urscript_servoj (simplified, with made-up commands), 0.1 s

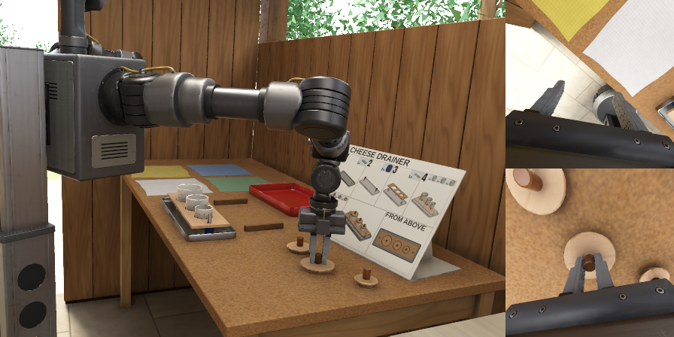R joints 102 74 -125 106 -67 -3 -96, 392 -527 28, 0 0 -100, 60 -80 0, 17. L joints 120 43 -134 74 -73 27 -61, 577 480 202, 0 0 -100, 3 -100 0, 80. Torso joints 713. Base. Camera -558 -1068 458, 76 62 -19, 64 -77 6
right: servoj([1.7863, 1.2941, -2.1872, 1.8579, -1.1635, -0.0555, -1.6772])
right: rq_move(216)
left: servoj([2.0889, 0.7426, -2.3433, 1.2982, -1.2775, 0.4641, -1.0622])
left: rq_move(69)
set_torso([0.713])
set_base([0.000, 0.000, 0.0000])

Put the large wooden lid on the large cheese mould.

right: servoj([1.8061, 1.3006, -2.1789, 1.8683, -1.1897, -0.0488, -1.6721])
right: rq_move(229)
left: servoj([2.0892, 0.7433, -2.3433, 1.2990, -1.2774, 0.4637, -1.0621])
set_base([0.000, 0.000, 0.0002])
